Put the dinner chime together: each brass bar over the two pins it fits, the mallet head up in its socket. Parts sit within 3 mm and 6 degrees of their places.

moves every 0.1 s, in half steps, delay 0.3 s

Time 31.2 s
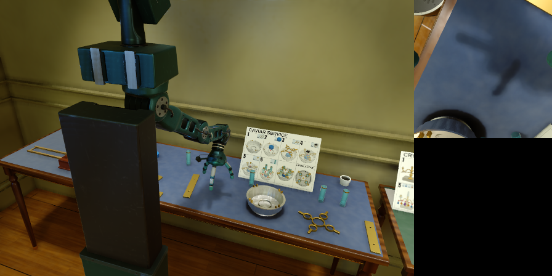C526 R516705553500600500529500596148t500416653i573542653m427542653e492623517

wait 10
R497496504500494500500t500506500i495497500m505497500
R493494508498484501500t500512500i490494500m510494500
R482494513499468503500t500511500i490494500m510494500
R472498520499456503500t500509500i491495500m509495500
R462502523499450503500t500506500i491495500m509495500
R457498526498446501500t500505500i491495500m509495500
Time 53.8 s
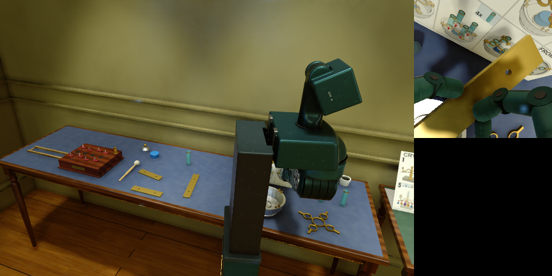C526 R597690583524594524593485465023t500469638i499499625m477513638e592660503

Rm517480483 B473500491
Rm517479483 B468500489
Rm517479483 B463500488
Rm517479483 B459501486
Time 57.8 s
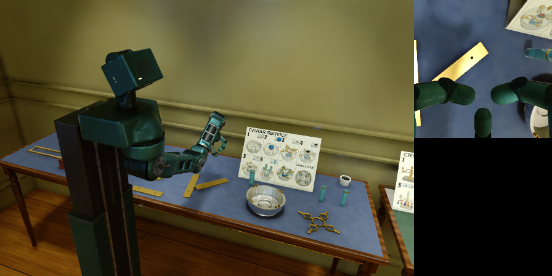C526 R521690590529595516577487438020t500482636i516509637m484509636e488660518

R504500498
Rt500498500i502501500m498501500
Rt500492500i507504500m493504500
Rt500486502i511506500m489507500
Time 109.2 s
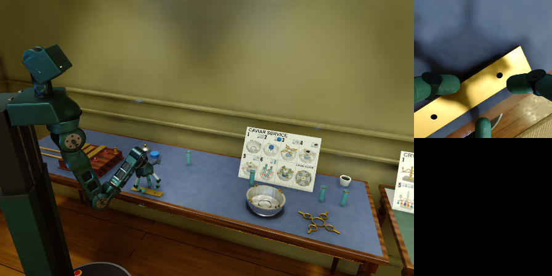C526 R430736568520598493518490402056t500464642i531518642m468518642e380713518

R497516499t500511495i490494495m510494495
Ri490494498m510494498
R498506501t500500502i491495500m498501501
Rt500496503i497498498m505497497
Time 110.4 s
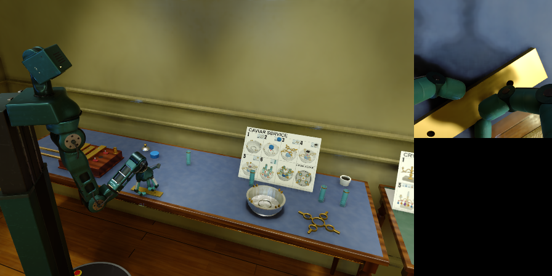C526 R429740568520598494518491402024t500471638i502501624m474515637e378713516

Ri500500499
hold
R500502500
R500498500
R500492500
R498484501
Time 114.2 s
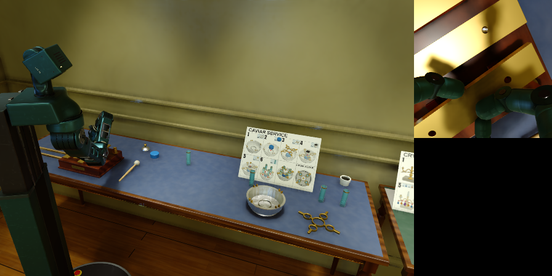C526 R345716638501597523598495517023t500470638i502501626m476514639e365688569

Rm523482479
R501496497i500500501m523482480
Rm523481480
Rm523481479
Rm523481479
Ri500500499m522481479
R499498498498502501500m522481479
R499498498497506499500m522481479
R501500497499508498500m522481479
R501500497499508498500i500500501m522481480
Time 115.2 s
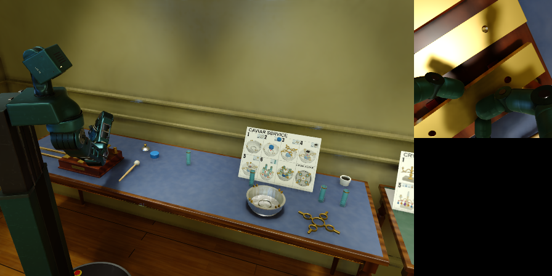C526 R346716638501597522598495517023t500470638i501501625m476514639e365688568

R501504497499506498500m522481480
R501504497499502498500m522481480
R501508497m522480480
R499508498m522480480
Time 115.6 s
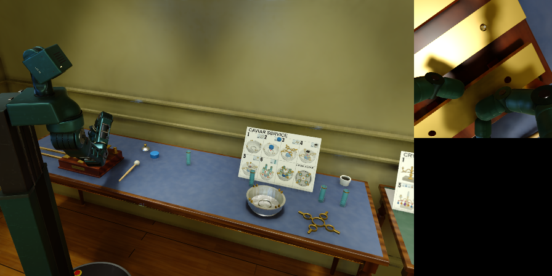C526 R346717637504598521599494511023t500470638i502501626m476514639e364689568

R499508498i499500499m522480479
R499508498m522480480
R500510500m521480480
R500512500m521480480
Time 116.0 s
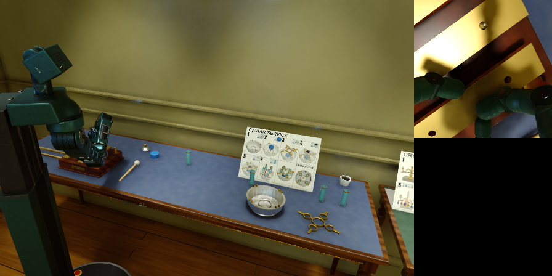C526 R346719637504598521599493512023t500470638i502501626m476514639e364689567

R500510500m521480480
R499506498t500518489m521480480
R499502498m521480480
Rm521480480
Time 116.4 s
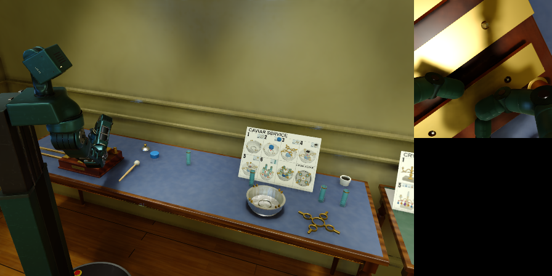C526 R346722637504598521599493512023t500470638i501501625m476514639e364690566

Rm521480480
Rm521480480
Rm521480480
R500500500t500510495m512490491
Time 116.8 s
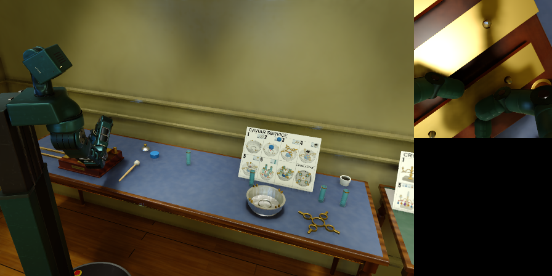C526 R346723637504598521599493512023t500470638i501501625m476514639e364690566

R500502500t500499500m501500500
R502500499i501501500m499500500
R502496499t500498502i502501500m498501500
R504494498t500498505i503502501m497501500
R504488498t500498505i503502501m497502500
R502488499t500494508i512507505m494503500
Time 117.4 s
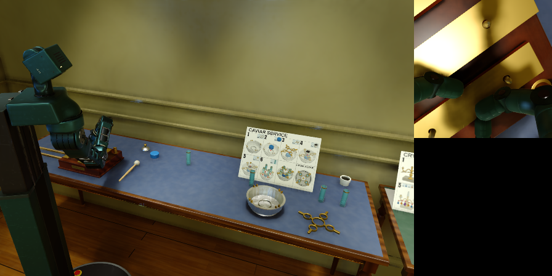C526 R346723637504598521599493512026t500468639i502501625m475514639e364690566

Rt500494506i518511508m496502500
Rt500495502i521512509m498501499
Rt500500497i516509507
Rt500499496i510506504
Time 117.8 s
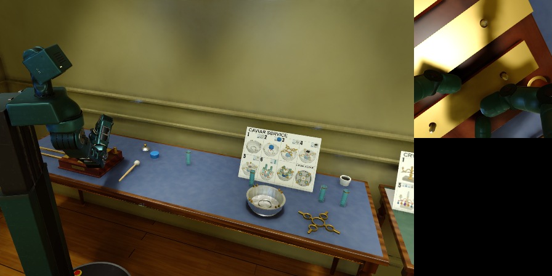C526 R346721637504598521599493512040t500462647i512507630m470517639e364690567

Rt500500497i505503502
Rt500501498
Rt500504496m501500500
Rt500505495
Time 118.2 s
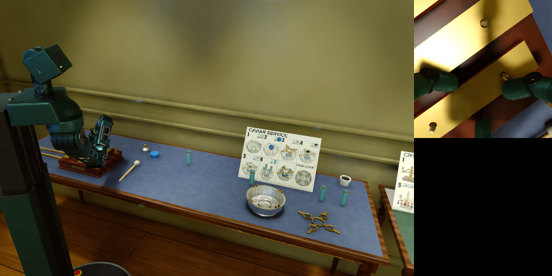C526 R346721637504598521599493512053t500461644i528516637m471517638e364690567

Ri500500501
hold
hold
R500488500t500504498i496498499m504498498
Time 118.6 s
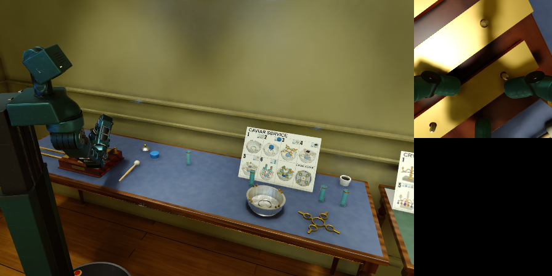C526 R346721637504598521599493512050t500467638i529517638m471517638e364690567

R500476500
R500468500500502500500
R504470498498502501500i498499499
R510474497495508503500t500501500m501499500
R521480496494512505500
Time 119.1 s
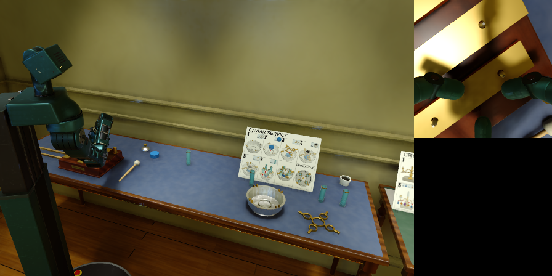C526 R346717637504598521599493511042t500470637i526515637m474515636e364689568

R530484494492518506500t500501500
R538488492493520508500
R546494489491522509500
R550504484490522507500
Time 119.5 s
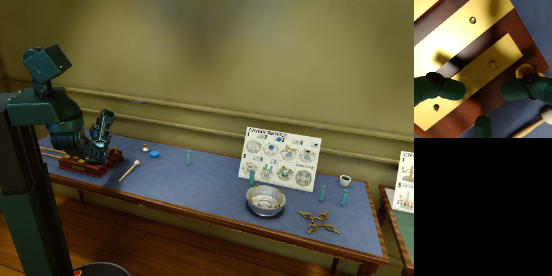C526 R351712636502599516600497501040t500471637i525514636m475514636e367687569

R554512482492520506500
R557518481492518506500
R558524478493516508500
R558526473495516507500
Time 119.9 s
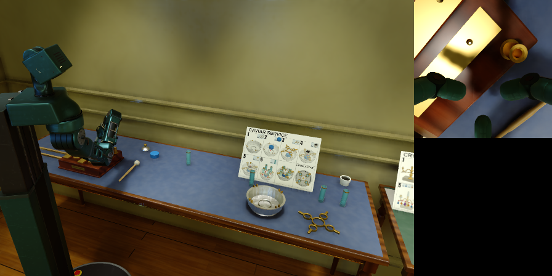C526 R360713633499599511599502488040t500472637i525514636m475514636e373688568

R560528472495514507500
R560528472495512509500
R559530471498510510500
R558530469498508510500
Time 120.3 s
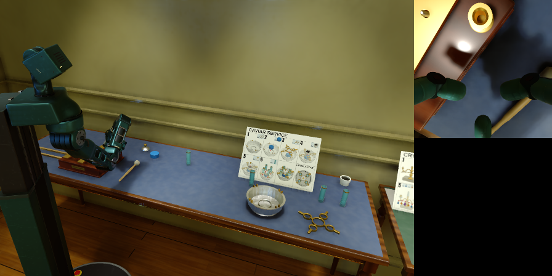C526 R374719627494600506597507476040t500472637i525514636m475514636e380692563

R556526470499506512500
R553526472500506513500
R547524474503504514500
R539524476503502514500
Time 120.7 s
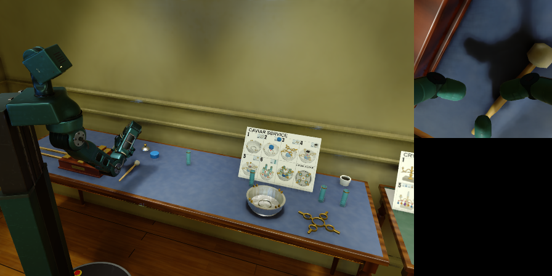C526 R384724622487599506595514471040t500472637i525514636m475514636e387696557

R528520484
R515518490501500506500
hold
hold
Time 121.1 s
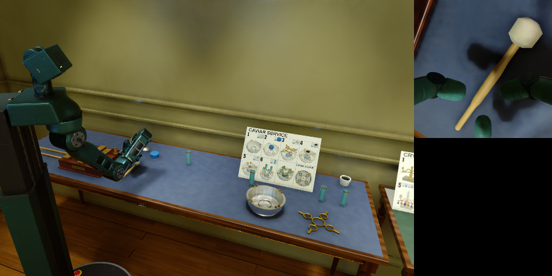C526 R392729617478597508592523469040t500472637i525514636m475514636e391697552

hold
R499512503
R501526506
R500536504
R502536504499500498500
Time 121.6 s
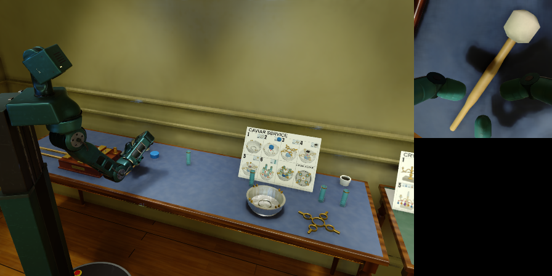C526 R393731617477597508592525469040t500472637i525514636m475514636e392698551

R501534502
R500526500
R499516498
hold
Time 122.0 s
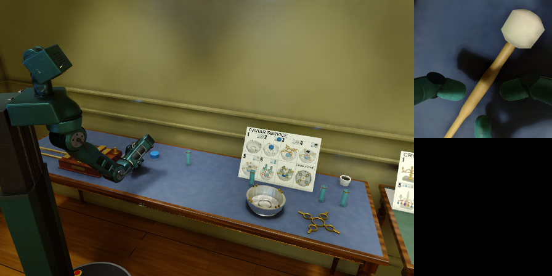C526 R393737618477597507592524469040t500472637i525514636m475514636e391698551

hold
Rt500503500i498499500m502499500
Rt500505500i496497500m504498500
Rm504498500
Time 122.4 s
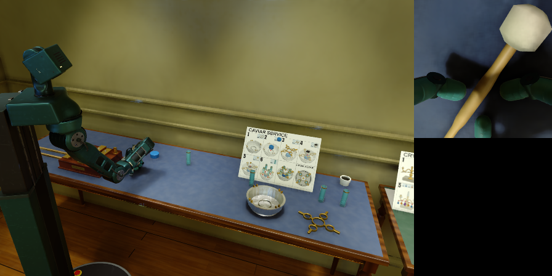C526 R393740618477597508592524469039t500472637i524514636m476514636e391699550

Rt500504500i496497500m504498500
Rt500503500i496497500m504498500
Rt500503500i496497500m504498500
Rt500503500i496497500m504498500
Rt500504500i496497500m504498500
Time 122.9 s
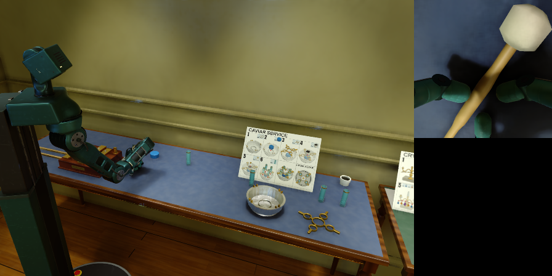C526 R393740618477597508592524469028t500478637i519511637m480511636e391699550

Rt500504500i496497500m504498500
Rt500499500i496497500m504497500
Ri498499500m505497500
Ri500500499
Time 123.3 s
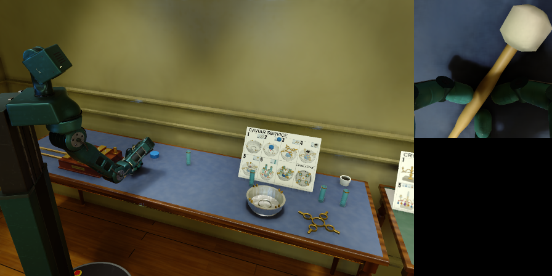C526 R393740618477597508592524469019t500481637i515508637m484509637e391699550

Ri501501500m505497500
Rm505497500
Rm505497499
Rm505497499
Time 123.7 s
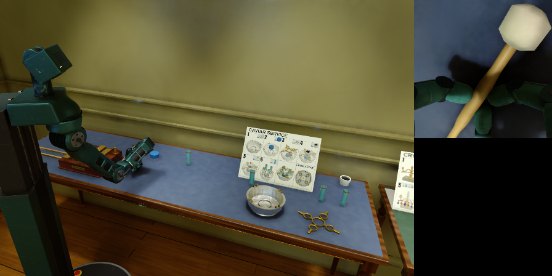C526 R393740618477597508592524469016t500479637i513508636m489506637e391699550

Rt500504499i498499499m503498498
Rt500508496i493496495m507496494
Rt500511494i489493492m511494490
Rt500511493i489494491m513493488
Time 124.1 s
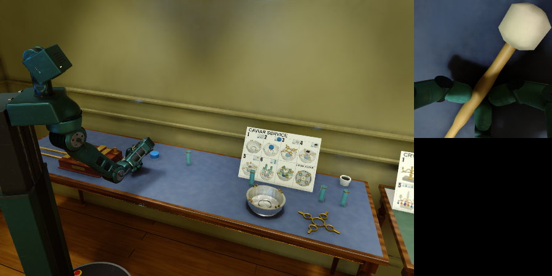C526 R393740618477597508592524469014t500478637i514508637m492504637e391699550

Ri492495494
hold
Rm511494490
hold
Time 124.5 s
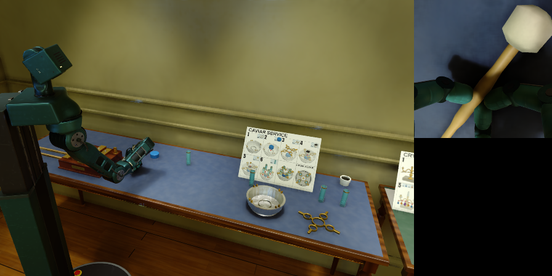C526 R393740618477597508592524469008t500479636i508505634m494504636e391699550

hold
R500496500
R500492500
R500486500
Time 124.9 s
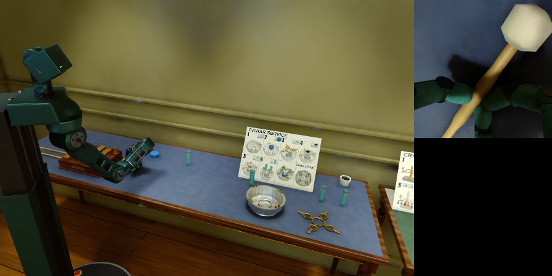C526 R393740618477597508592524469008t500479636i508505634m494503636e391699550

R500482500
R497470504501498497500
R491456509500498496500i494496495m510493490
R478438524503496487500i494496495m510493490
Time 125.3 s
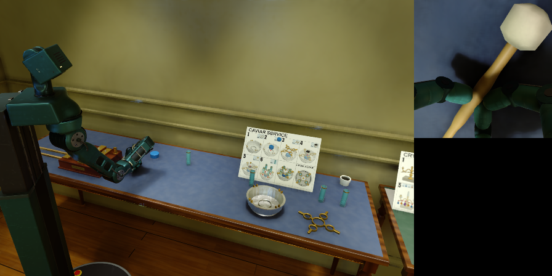C526 R393738618477597508592524469008t500479636i508505634m494503636e391698551

R465426537506496481500i494496495m510493490
R452418548512494479500i494496495m510492490
R445420552516492479500i494496495m510492490
R443420555526490480500i494496495m510492490
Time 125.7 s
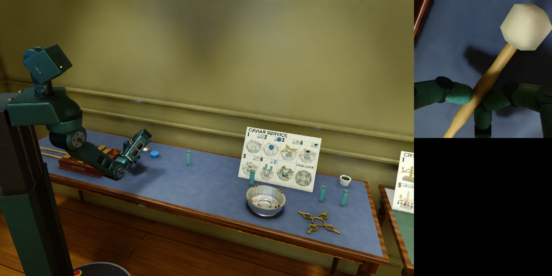C526 R388724623487599510595515472008t500479636i508505634m494503636e389696555

R444422554537490484500i494496495m509492490
R450428547546490489500i494496495m509492490
R454436543551490490500i494495495m509492490
R461448537553490489500i494495495m509492490
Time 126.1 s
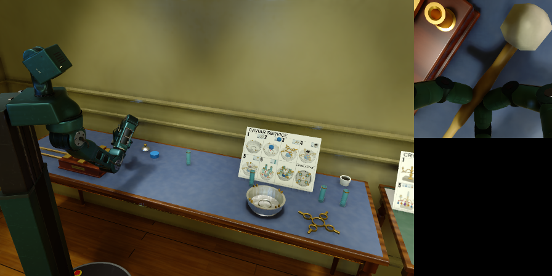C526 R378709634498596526598507480008t500479636i508505634m494503636e382692562

R465456533552492492500i494495495m509492490
R469460529553494494500i494495495m509491490
R472464525555494493500i495495495m509491490
R475470521555494493500i495495495m509491490
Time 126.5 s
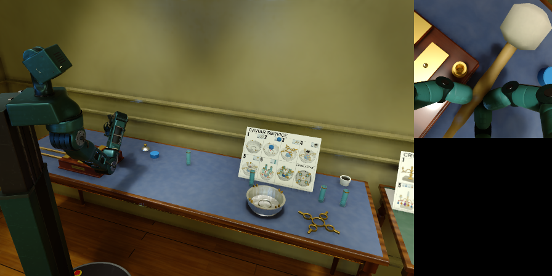C526 R369697643502581559599506489008t500479636i508505634m494503636e377696559

R476474519553494494500i495495495m509491490
R478476518554496496500i495495495m509491490
R479480517555498495500i495495495m509491490
R480486514555498493500i495495495m509491489
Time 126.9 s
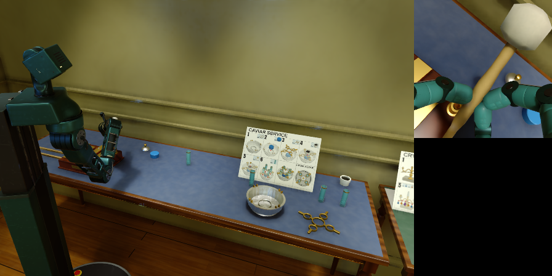C526 R364690649502553585600504495008t500479636i508505634m494503636e373703549

R481492512552500492500i495495495m509491489
R488500508540500496500i495495495m509491489
R493508504528500497500i495495495m509490489
R498508501i495495495m509490489
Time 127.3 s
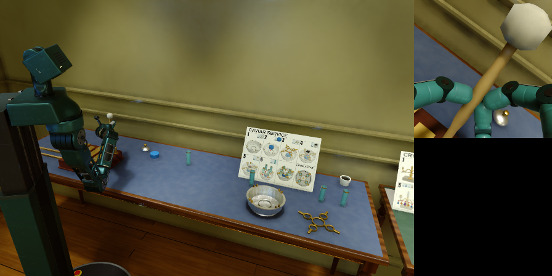C526 R360685652502517598600501497008t500479636i508505634m494503636e370708538

Ri495495495m509490489
Ri495495495m509490489
Ri495495495m509490489
R502498499i495495495m509490489
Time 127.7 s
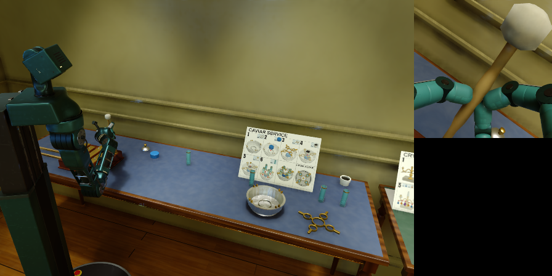C526 R359686653503505600600500497008t500479636i508505634m494503636e370710534

R512500496502500499500i495495495m509490489
R522504491504502498500i495495496m509490489
R527508487i496495496m509490489
R527508487503500496500i496495496m509490489
R516508492i496495496m509490489
R505510497i496495496m509490489
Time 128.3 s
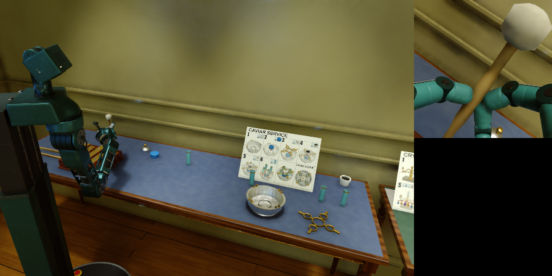C526 R362687652503504600600500497008t500479636i508505634m494503636e371710533

R500512500i496495496m509490489
R500512500i496495496m508490489
R500514500i496495496m508490489
R500516500i496495496m508490489
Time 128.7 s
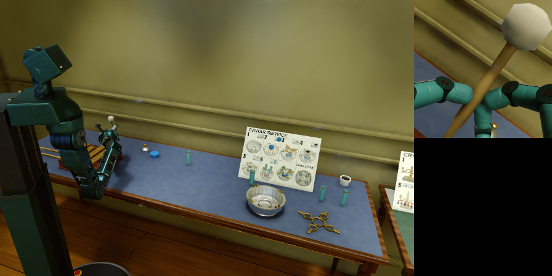C526 R364689650503503600600498497008t500479636i508505634m494503636e371711531

R499520498i496495496m508489489
R499522498i496495496m508489489
R500524500i496495496m508489489
R500522500i496495496m508489489
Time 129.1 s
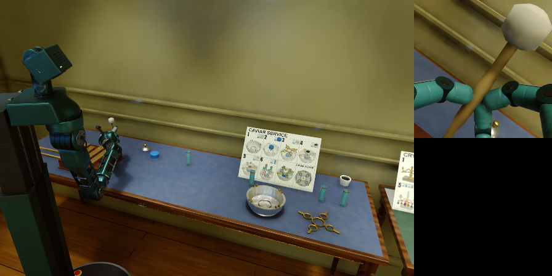C526 R364692650503502600600498497008t500479636i508505634m494503636e371711530

R502520499i496495496m508489489
R500516500i497495496m508489489
R500508500i497495496m508489489
R499504498i497495497m508489489
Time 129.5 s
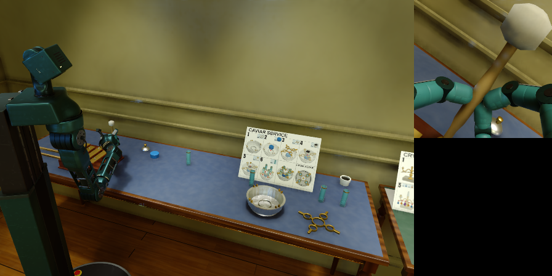C526 R364697650503503600600498497008t500479636i508505634m494503636e371712529

R499502498i497495497m508489489
Ri497495497m508489489
Ri497495497m508489489
Ri497495497m508489489
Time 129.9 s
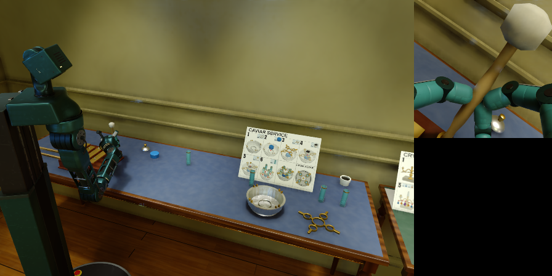C526 R364698650503502600600498497008t500479636i508505634m494503636e371712528

Rt500509496i498496498m507493492
Rt500503498i499499499m502497497
Rt500499500i501500500m499500500
Rt500499500i501501500m499501500
Rt500498500i502501500m498501500
Rt500498500i503502500m498501500
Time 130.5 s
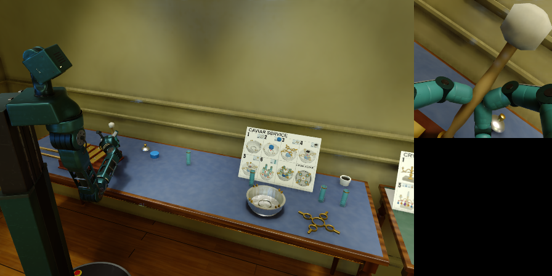C526 R364698650503503600600498497009t500479636i508505634m494504636e371712528

Rt500495500i507504501m493504500
Rt500490501i512507502m484509500
Rt500489504i516509502m481511500
Rt500492504
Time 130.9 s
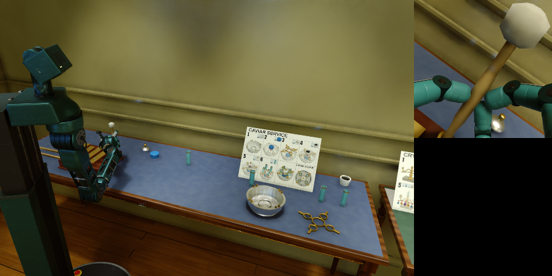C526 R364698650503503600600498497014t500476637i511506634m492505637e371712528

Rt500498501
Rt500502498
R501500497t500503497i502501501
R499500489
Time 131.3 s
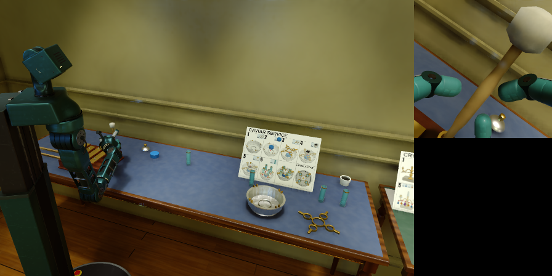C526 R364698650503503600600498497047t500465640i526515636m474515637e371712528

R499498476
R497496463
R499494453
R498490441
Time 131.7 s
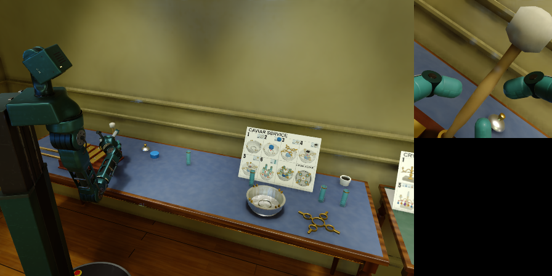C526 R364698649503503600600498497048t500468637i528516637m472516637e370712526

R498486434
R497488445
R499492462
R500496482
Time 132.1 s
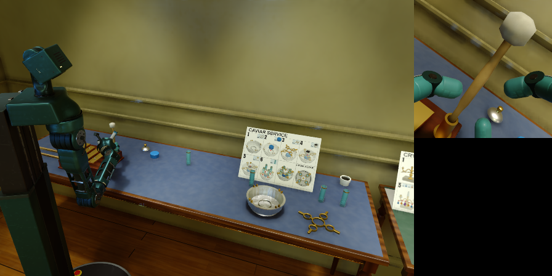C526 R364696636503503600600498497048t500468637i528516637m472516637e369714516

hold
hold
hold
hold
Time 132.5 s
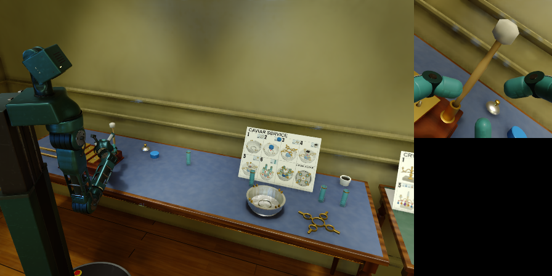C526 R364695631503503600600498497048t500468637i528516637m472516637e368714511

hold
hold
hold
hold
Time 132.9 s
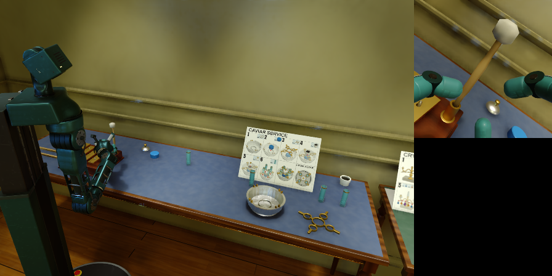C526 R364695631503503600600498497048t500468637i528516637m472516637e368714511

hold
hold
hold
hold
